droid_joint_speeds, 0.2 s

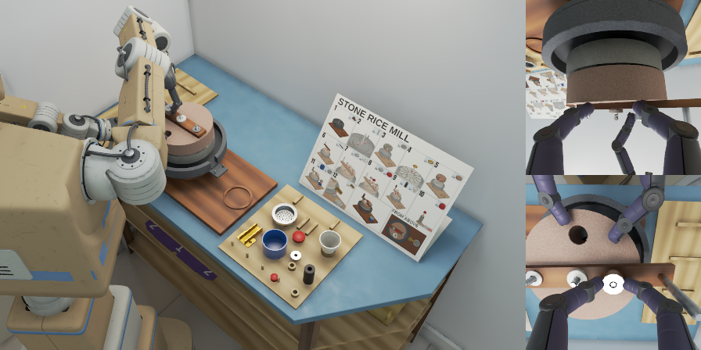R joints 97 -4 -136 29 -71 43 79, 531 -221 220, 0 -2 -100, 66 75 -2, 21, tips 0 -19 145, 0 19 145. L joints 76 -9 -120 71 2 -24 8, 456 -196 198, 47 -75 -46, 84 54 0, 49, tips 0 33 147, 0 -33 147. Torso joints 592. Base. Camera -566 -527 1229, 64 2 -77, 3 -100 0

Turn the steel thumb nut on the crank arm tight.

[-0.03, -0.03, 0.02, -0.07, -0.04, 0.00, 1.59, 0.95, 0.000, 0.000, 0.000, 0.000, 0.000, 0.000, -0.01, 0.00, -0.01, -0.01, 0.01, 0.00, 0.00, 0.62, 0.000, 0.002, -0.006, 0.000, 0.000, 0.000, 0.003, 0.000, 0.000, 0.00]
